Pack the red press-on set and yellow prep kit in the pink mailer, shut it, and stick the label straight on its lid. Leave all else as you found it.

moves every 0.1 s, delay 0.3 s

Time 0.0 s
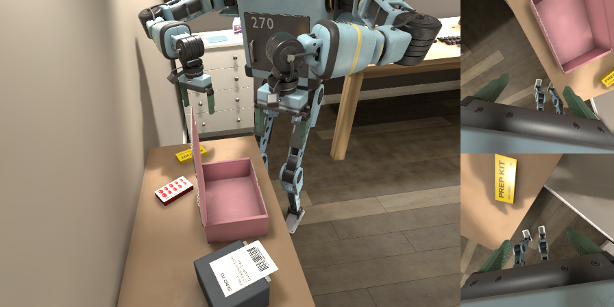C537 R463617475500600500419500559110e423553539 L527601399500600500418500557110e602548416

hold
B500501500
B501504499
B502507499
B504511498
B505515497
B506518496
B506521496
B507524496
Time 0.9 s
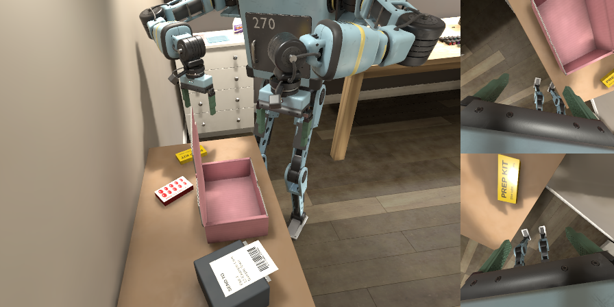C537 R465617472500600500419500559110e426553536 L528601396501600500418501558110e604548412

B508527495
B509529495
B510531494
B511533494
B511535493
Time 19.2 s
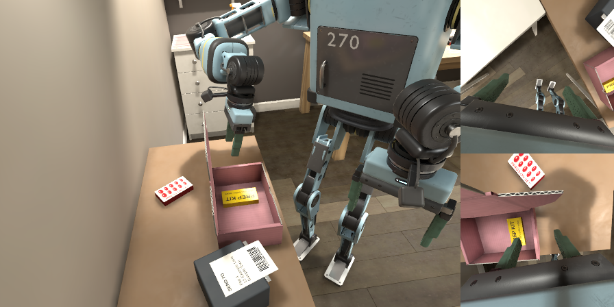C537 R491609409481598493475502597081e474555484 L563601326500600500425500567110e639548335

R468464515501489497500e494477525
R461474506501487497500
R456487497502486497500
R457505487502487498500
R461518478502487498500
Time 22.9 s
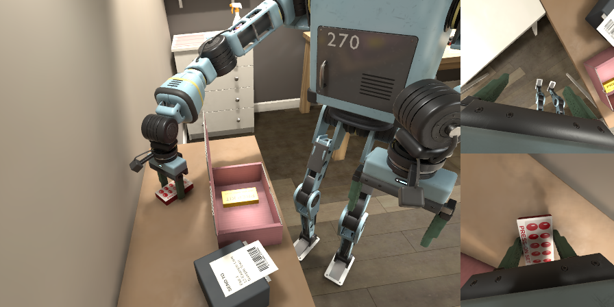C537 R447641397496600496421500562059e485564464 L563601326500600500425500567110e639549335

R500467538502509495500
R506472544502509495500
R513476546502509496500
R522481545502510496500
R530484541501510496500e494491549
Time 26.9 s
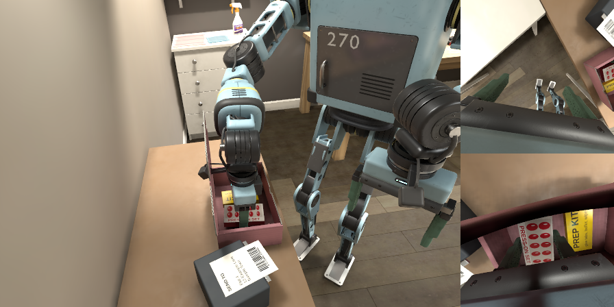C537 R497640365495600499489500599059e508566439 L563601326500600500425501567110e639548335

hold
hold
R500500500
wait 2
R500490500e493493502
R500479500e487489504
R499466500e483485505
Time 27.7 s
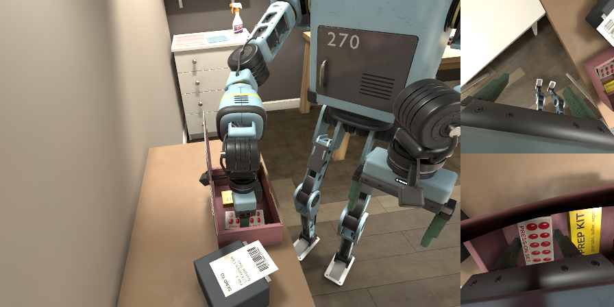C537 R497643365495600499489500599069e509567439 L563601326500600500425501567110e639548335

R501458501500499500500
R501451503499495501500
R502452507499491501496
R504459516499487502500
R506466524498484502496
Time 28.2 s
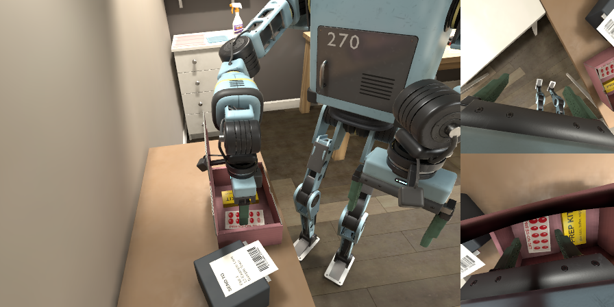C537 R498626365494600498488501599069e499559442 L563601326500600500425500567110e639548335

R505472528498483502500e473488528
R503476528498483502496
R501480527498483502500
R499484525498483501496
R496485521498483501500
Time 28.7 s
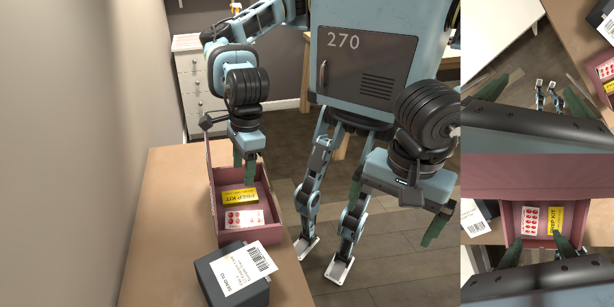C537 R500606376491599493461503592058e485552456 L563601326500600500425500567110e639548335

R495486519499483502496
R494487518499482502500
R493489516498482501496
R493490515498483501500
R493489515499483501496
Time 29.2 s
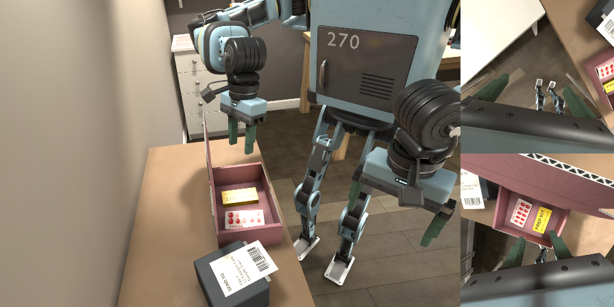C537 R499597388491599486433504575050e477548469 L563601326500600500425500567110e639548335

R493489514499483501500e492491519
R493490513498483501496
R493491513498483501500
R494491513499483501496
R494491513499483502500
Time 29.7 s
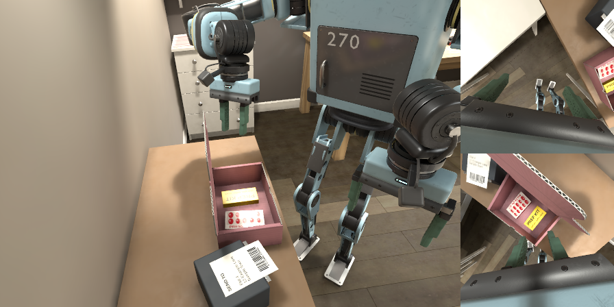C537 R495592396495598481413505548038e473545480 L563601326500600500425500567110e639548335

R495492513498482502496
R496492513498482501500
R496491513498483501500
R496491513498483501500
R497492513499483501500
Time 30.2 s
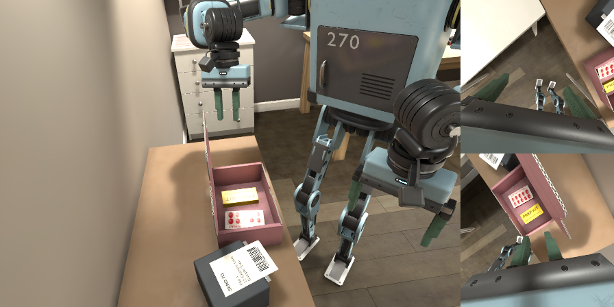C537 R492587404499597476401503517030e471543491 L563601326500600500425500567110e639548335

R498492512499483501500
R498491511498483501500
R498492510498484501500e499493513
R499494509499487501500
R500497505500493501500
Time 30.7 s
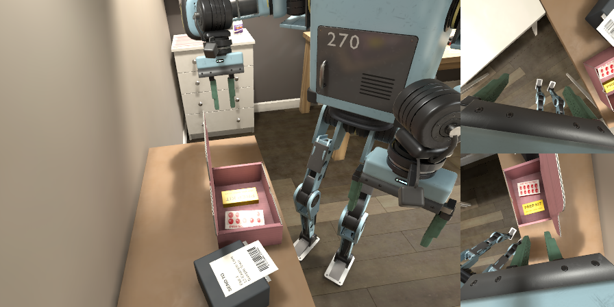C537 R491582411506596474401502484030e470541499 L563601326500600500425500567110e639548335

hold
hold
hold
B501502497
B502507491
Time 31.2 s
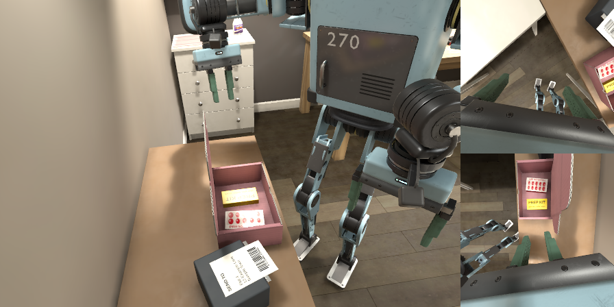C537 R491580414508596474405500469030e470540502 L563601326500600500425501567110e639548335

B504512484
B505516479
B507520473
R500500500 B509523468
B510526463
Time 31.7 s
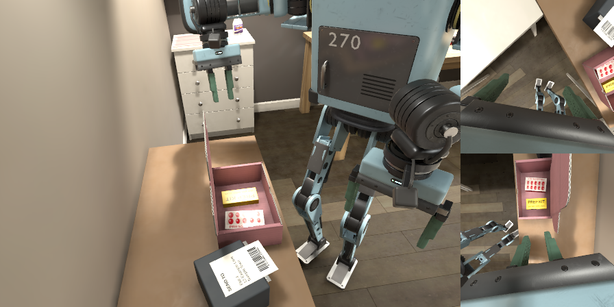C537 R491580414508596473404500472030e474540503 L560601324500600500428501569110e636548329

B511530459
B512533455
B513534452
B513535451
B513536450
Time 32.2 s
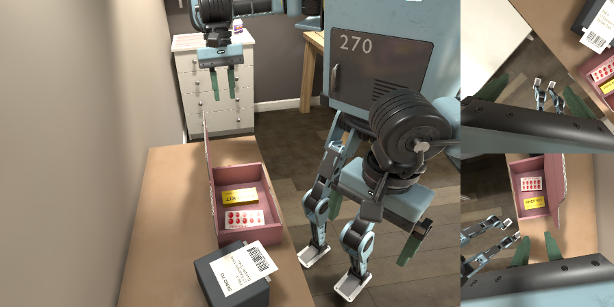C537 R492580417504596472401500486030e488540507 L548601318500600500438501578110e623548311

B514537449
B514536449
B513535451
B513534453
B512532456
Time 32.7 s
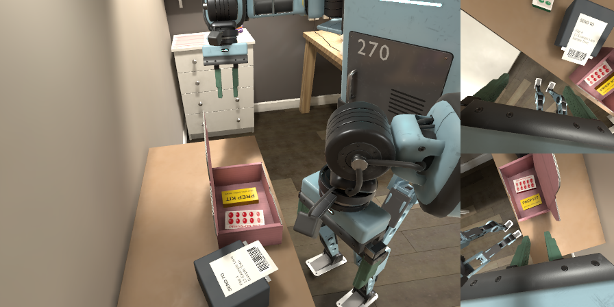C537 R494580419498596472400500505030e507540509 L530601312500600500454501589110e603548291

B511529460
B509526464
B508522468
B507519473
B505515479
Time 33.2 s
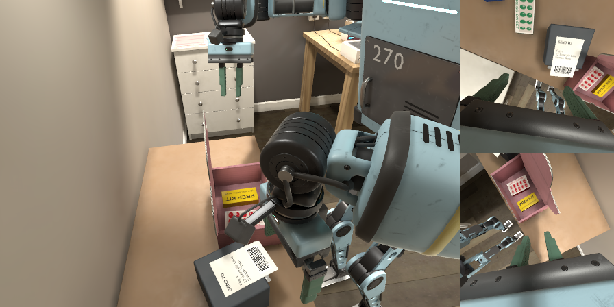C537 R496580421494596473402500522030e524540508 L514601309500600500469500595110e582548277

B504511486
B502506492
hold
hold
hold
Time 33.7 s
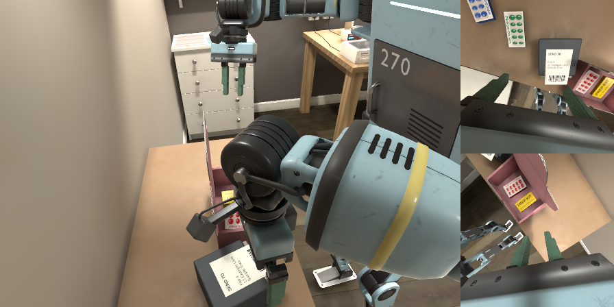C537 R497580422492596474404500530030e531540506 L505601309500600500477500597110e573548272

hold
hold
R492503495500495500500 L497499503501506501460
R482506491500490500500 L494496507501512502460
R473507487501486500500 L492495509501515502460
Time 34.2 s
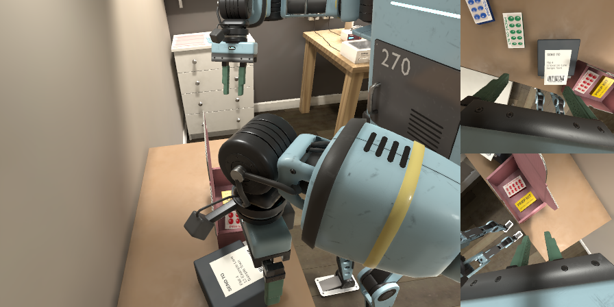C537 R497580422492596474405500530030e531540506 L505601309500600500478501597110e573548272

R466506485501483500500 L491495509502517502460
R464505484501482500500 L491495509502518503460
R466506484501483500500 L491495509502518503467
R478510488500487500500 L492494510502517503500
R490514492500491500500 L492493510502517503500
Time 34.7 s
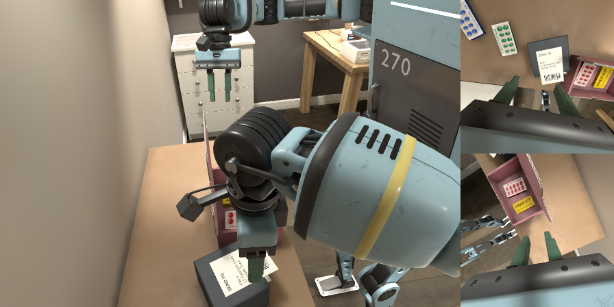C537 R484583416498596474400500507030e524542493 L502599313497600503503498600056e570548274

R497511496 L492493510502518502500
L491493510502518502500
L491492510502517503500
L491491510502517503500
L491491510502518503500e493493506
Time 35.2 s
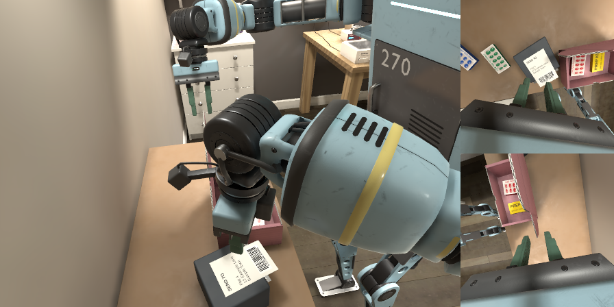C537 R476588412504597474401501489030e521544486 L497596318494600508536495593030e567547277

L491490510501517503500
L491489510501517503500
L491491510502517502500
L490490510502518502500
L491489510502518503500
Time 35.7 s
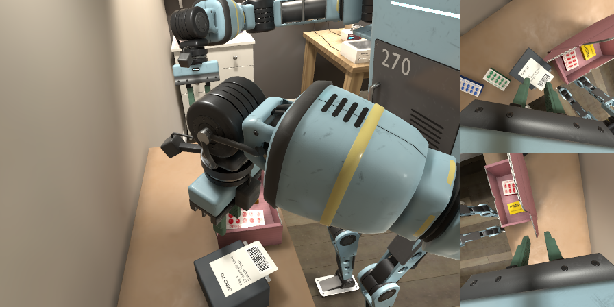C537 R476588412503597474401500489030e521544486 L492590324492599513565495576030e563544280

L491490510502517503500
L492493510502517502500
L492495510502517502500
L493497509502517503500
L494500508502518503500
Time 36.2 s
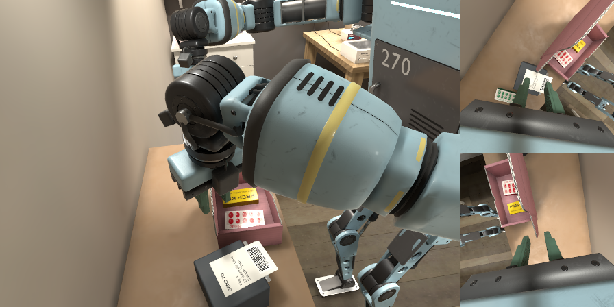C537 R476588412503597474401500489030e521544486 L487585329494598520586495550030e559543286

L496504508501517503500
L497509507501515502500
L498511506501513502500
L499507503501507501500
hold
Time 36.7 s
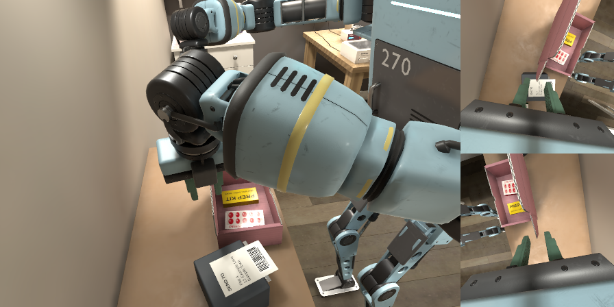C537 R476588412503597474401500489030e521544486 L484585334497597524598499519030e556544291

hold
hold
R502510498 L503510501
R504520495500501501500 L505521502500499501500e505508494
R505529492 L504530505
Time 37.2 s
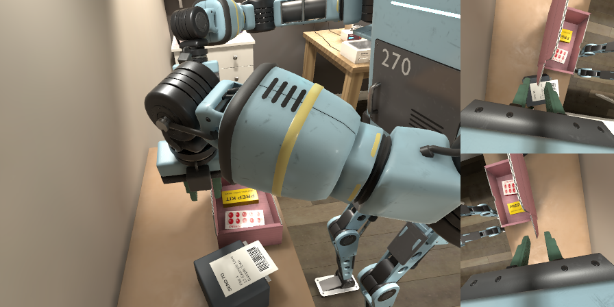C537 R476588412503597474401500489030e521543486 L484588335498597526599499510030e555544291

R504532491500501500493e500512496 L502532507500498501493
R503529492500504500500e500510496 L502529507500496500500
R502521494500507500493 L502520505500493500493
R503509496499512500500 L502508504500488500493
R505504499500516500495 L504504502500483500500
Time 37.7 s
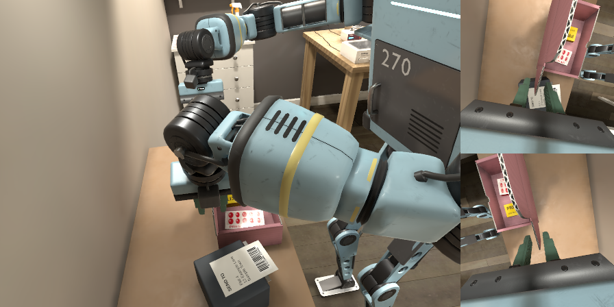C537 R478602408502597475400500492023e521550484 L486603338496597525599500514023e557552290

R505500500500518500500 L505500502500482500495
R505500499500519500500 L505500502501482500500
R504500499500519500500 L505501502501482500500
R504500499500518500500 L505500502500482500500
R505500498500518500497 L504500503500482500500
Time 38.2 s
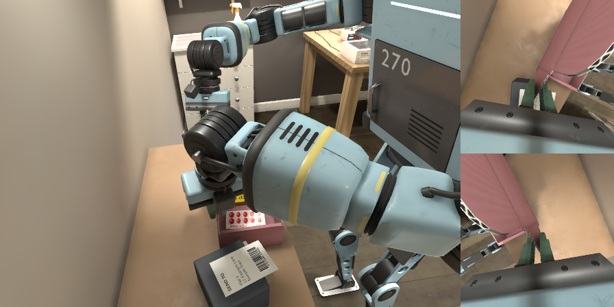C537 R480605407494597475402500522011e522551486 L488605340488597524591501542011e560554287

R505500498500518500509 L503500504500481500500e502498497
R504500497500518500500 L503500504500481500500
R504500497500518500500e499498498 L503499504500482500500
R505500496500519500500 L503500505501482500500
R504500495499519500500 L503500505501482500500
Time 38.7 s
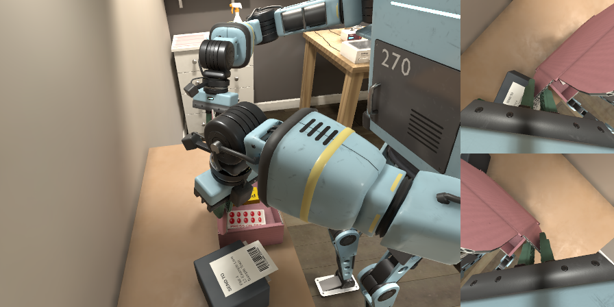C537 R482605406486597478415500553012e523552487 L490605341481597518570501571013e562554285

R504500494499518500500 L503500505500482500500
R504500494500518500495 L502500506500482500496
R503500494500518500500 L501500507500481500500
R503500495500518500500 L501500505500481500497
R503500495500518500497 L502500506500482500500
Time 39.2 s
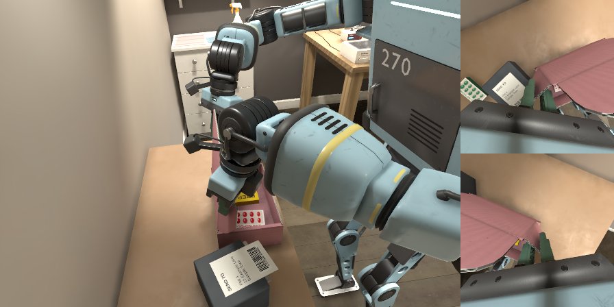C537 R484605404479597484439500579010e522553485 L491605343476596511543500590010e562555286

R503500495501519500500 L502500506499482500497
R502500494502518500497e495499486 L501500507499482499500
R502500493502518500500e495498484 L500500507498482499497e491498511
R502500493502518500500 L500500508498482499500
R503500493503517501500 L500500508497483501500
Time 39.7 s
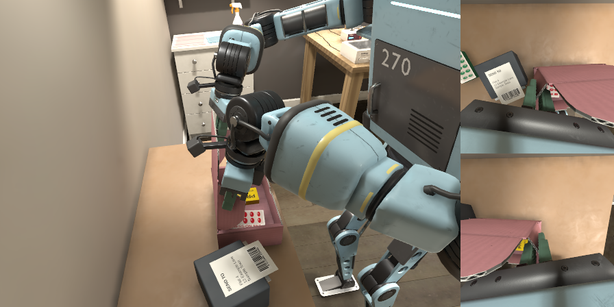C537 R485605402475596490470502595006e521554481 L492605345473596504508498600007e561557288

R506503494503513506500 L505503508496488505500
R511506495503508512500 L509506508494493510500
R514507496503503516504 L512508507493497514500
R514508497503500518500 L514507506493499517504
R514508498503499519500 L515508506493500517500
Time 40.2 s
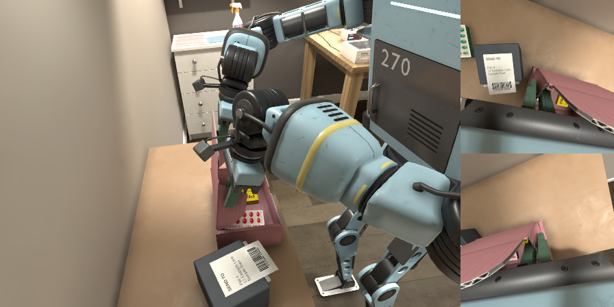C537 R487606401466594495499505600006e521557479 L493606347465594498480495598006e561560289

R515509499503500519500 L514509506493501517500
R513511499503500519500e501511491 L512510506493501517500e507512499
R511512498503500519500 L511512506493500517500e506513502
R510513498503501519500 L510513506493500517500
R511513498503501519500 L510513505493500517500
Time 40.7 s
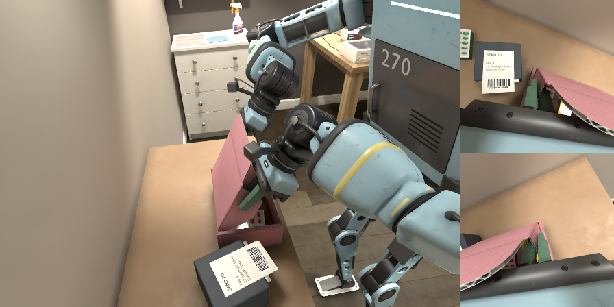C537 R494610401436577492498508600005e524563482 L500610348436577493480492598006e570567282

R510514498503502518500 L509514505493499517500
R508514498503502518500 L508514505493498517500
R507515498503502518500e505519479 L507515505493498517500e505520513
R506515498503503518500e505519478 L506515505494498516500e503519514
R505514498503503516500e506519478 L505514505494498514500e503519515
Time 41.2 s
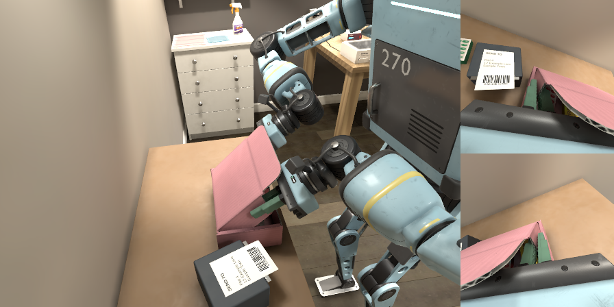C537 R499617402414550490494510599005e528572480 L505617348414550490483490598006e578577282

R505512498503504513500e506517480 L505512505494498512500e502518515
R503507497503504507500 L503507505495497506504
hold
hold
hold
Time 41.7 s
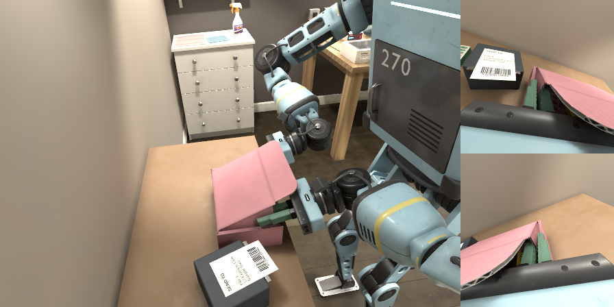C537 R502623402404526488491511599005e531579475 L508623349404525489486489598005e582584285

hold
R500498497506502497523 L500498504495499495523
R500494498508501493500 L500494504494500491500
R500491498509500491500 L500491504494501489500
R500491497509499491500 L500490504494501489500
R500491497509499491500 L500490503493501489500
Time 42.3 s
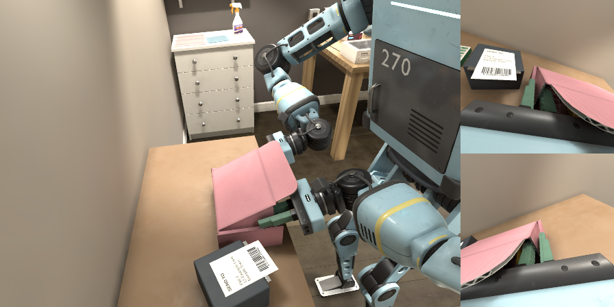C537 R502621403406531488490509599025e530577477 L508621348405531490487492599026e581582283

R501490497509499491500 L501489504493502488500
R504487497508499491500e491487495 L504484505495502487500e486484500
R507482497508499490500 L508477506496501487500e484482500
R510474498508499488500 L512470505496501485500e484479501
R514468498507499487500 L515465506496501484500e483477501
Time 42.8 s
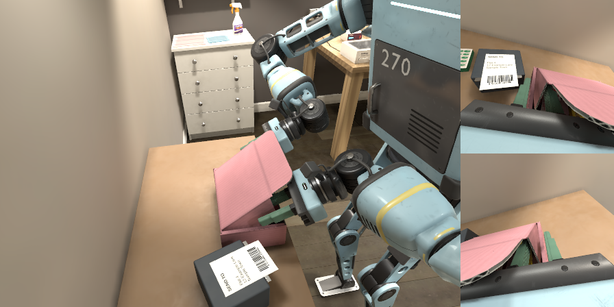C537 R502616403413548487487502599028e527570481 L509615348413549493492498600028e579574279

R515465499507499486500 L516462506495502484500e481474503
R514466500507498485500 L515462507494504485500e480474504
R506470503506496486500 L510462511491509489500e478473508
R497479507504494487500 L505464517489514493500e476473512
R482494510501491487500 L500469522488516495500
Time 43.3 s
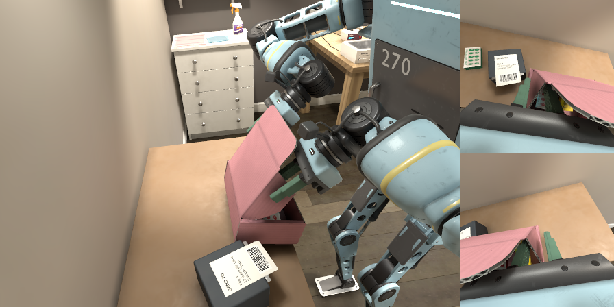C537 R508599404429569488484501599028e524559484 L516596348429570496496501600028e574560276

R469508511499490487493 L496475524488517496496
R464517510498489487500 L493481523489517498500
R464522509497489488493 L492484519491518499500
R468522506495489489493 L493488515492518499500
R472520502493488489500 L494489514493517500500
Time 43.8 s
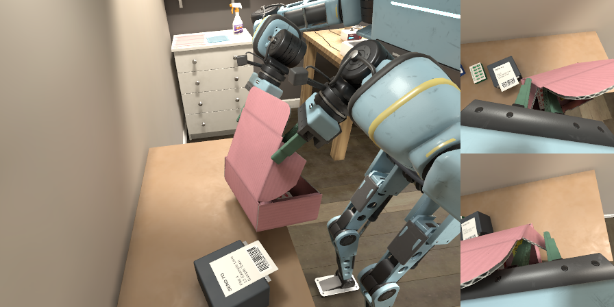C537 R498598410451584475469510595021e529552500 L516581359435576504525517596025e564549281

R475520499492488490494 L494491514494517500500
R478520497491489490500 L494492513495518501500
R481520494491488490496 L494492512495518501500e499488499
R484520492490488491500 L494492511495518501500
R486524491490488490500 L495493512495518501500
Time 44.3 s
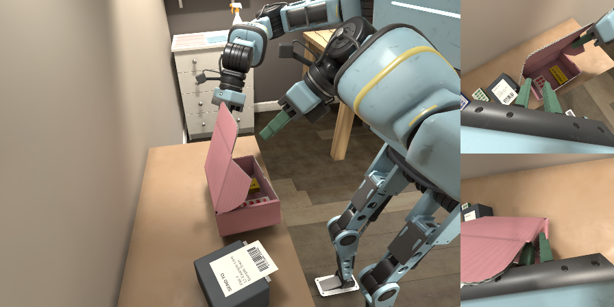C537 R483608411475586455453530583011e531553503 L513576367438577515554528579025e561543283

R487528491491488490500 L495494511496518502500
R488532489491487490497 L495494511496518502500
R490535487492487491504 L495494510496517502500
R493539485493487493500 L495495511497518502500
R497542482495487495500 L494497511497518502500
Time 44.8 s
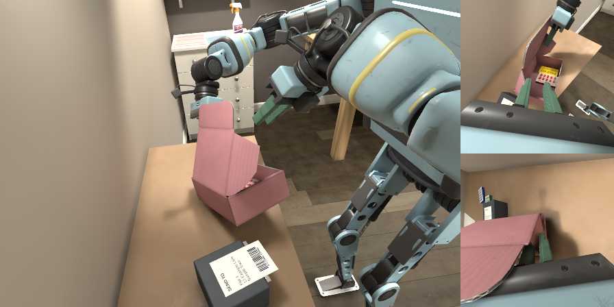C537 R473613407498574433443554562009e530561495 L511572373444578528576536553025e560538283

R502536481497490497504 L494500511497518503500
R504530484501493499500 L494502512497517503500
R504524490506496502504 L494506511497516502500
R503520495 L493508509498513502500e497500504
R502518499510499505504 L495506505499507501500
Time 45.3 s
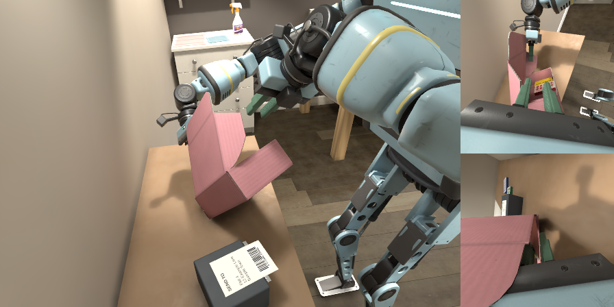C537 R470623399520555419442573536012e526572473 L508571380452578541588542523025e559537285

hold
R503517498509499505504
L500499498500500500500
hold
L499500499
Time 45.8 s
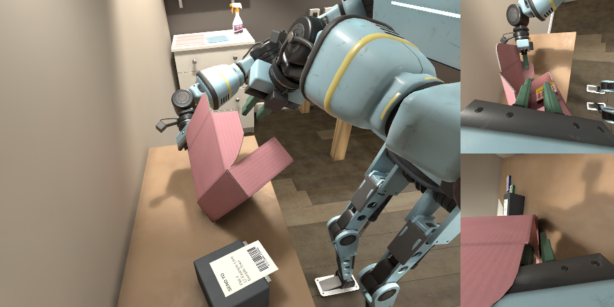C537 R470624399520554419442574535014e526572472 L507574383456578545589544511025e558537286

hold
hold
hold
hold
hold
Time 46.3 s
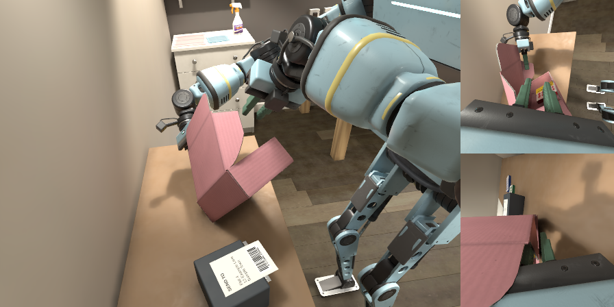C537 R470624398520554419442574535014e526572472 L507574383456578545589544511025e558537286

hold
hold
hold
hold
hold
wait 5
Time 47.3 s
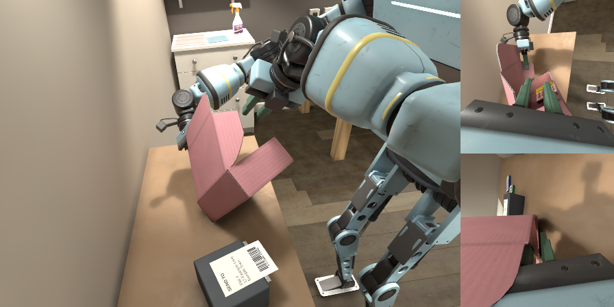C537 R470624398520554419442574535014e526572472 L507574383456578545589544511025e558537286

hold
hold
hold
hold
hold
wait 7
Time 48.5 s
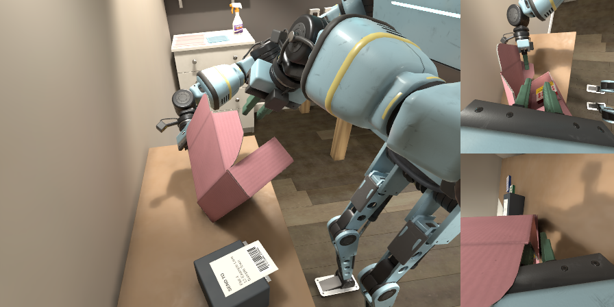C537 R470624398520554419442574535014e526573472 L507574383456578545589544511025e558537286

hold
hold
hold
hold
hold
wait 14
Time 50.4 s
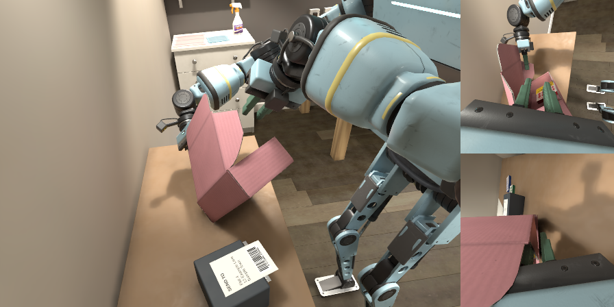C537 R470624398520554419442574535014e526573472 L507574383456578545589544511025e558537286

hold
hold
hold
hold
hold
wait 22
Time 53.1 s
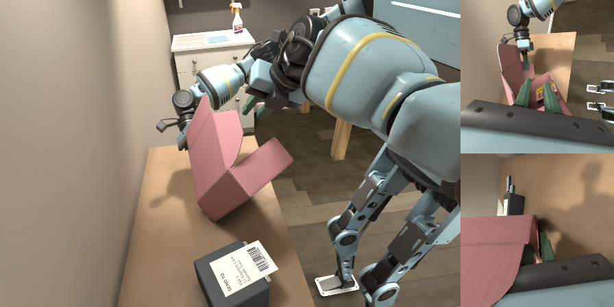C537 R470624398520554418442574535014e526573472 L507574383456578545589544511025e558537286

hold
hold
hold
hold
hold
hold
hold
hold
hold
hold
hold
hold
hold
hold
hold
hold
R502516500
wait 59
R501507503504500502500 L504499497
R500499506500502500500 L509496495
R501496510499503501504e504499520 L516493493
R503495512499504502504 L522491492
R507495514500505502504 L524491490
